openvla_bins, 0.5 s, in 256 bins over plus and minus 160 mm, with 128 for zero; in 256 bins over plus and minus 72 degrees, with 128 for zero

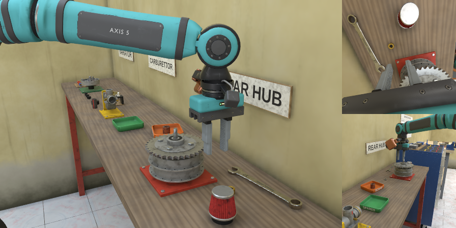R 101 74 686, 3 95 30, -91 15 -38, 32. Camera 385, -3 -95 -30

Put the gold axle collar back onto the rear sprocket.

144 163 127 128 128 128 74
